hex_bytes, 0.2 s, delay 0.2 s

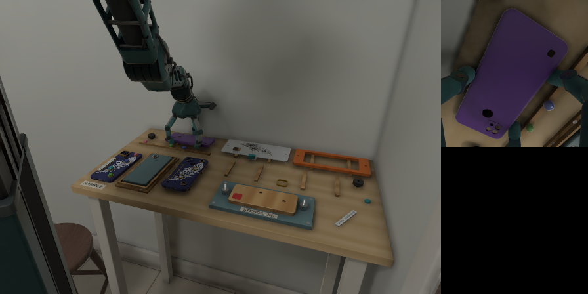R -117 465 967, -1 100 -4, -33 -5 -94, 99, tips 0 -64 152, 47 27 152, -47 27 153. Base. Camera 483, 0 46 89, 100 0 0

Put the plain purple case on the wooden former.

7F88097C18008008006E0800800800800800800800800800800800800
